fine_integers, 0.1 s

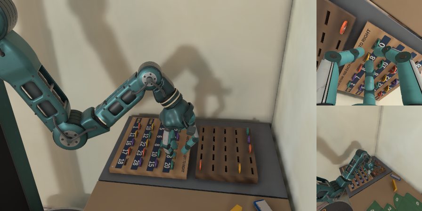R 459 181 73, 0 0 -100, -98 -18 0, 23, tips 0 -20 152, 17 10 153, -17 10 152. Base. Camera 679 -511 628, -32 81 -49, 94 35 -4
45893,18065,7317,24162,-20070,-36,2261,0,-1998,15221,1691,976,15259,-1672,965,15229,0,0,0

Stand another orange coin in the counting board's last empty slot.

50290,17887,7209,24203,-20122,57,2271,0,-2064,15159,1610,983,15209,-1643,917,15267,-4,-1,1
